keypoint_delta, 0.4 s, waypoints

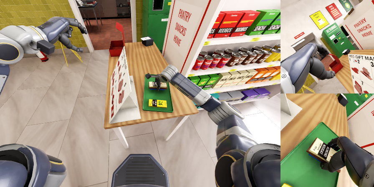R 130 505 494, 0 100 0, 0 0 100, 50, tips 16 16 124, 21 82 125, 4 81 125, -13 82 122, -28 81 109. L -255 164 437, 24 71 67, -24 71 -66, 62, tips 15 -8 124, 24 -85 125, 6 -85 125, -10 -41 66, -21 -39 60. Base. Head 0 50. Camera 1347, 0 77 64, 100 0 0

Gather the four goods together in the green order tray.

R490500440500500515500500485t501526494i500485498m500492499r500498500l500499500 L501500499498502498500496504t500500500i500500500m500500500r500500500l500500500 B500500500 E499500
